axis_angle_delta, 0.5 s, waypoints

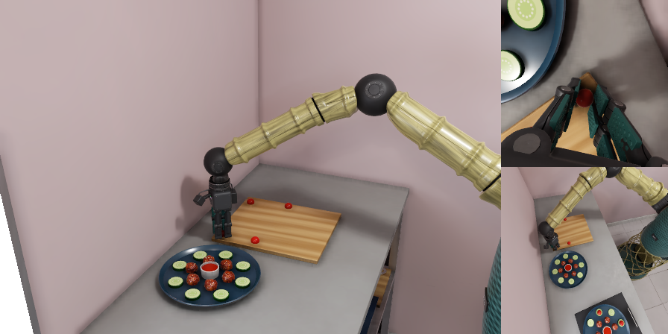R 933 -215 833, -1 0 -100, 56 -83 0, 24. Base. Camera 383 1049 1659, 31 -86 -41, -94 -33 -1

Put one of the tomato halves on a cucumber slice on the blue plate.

position: 1.8 5.7 4.3; rotation: -0.02 -0.03 -1.00 10.1; gripper: 2.2
base: 0.0 0.0 0.0
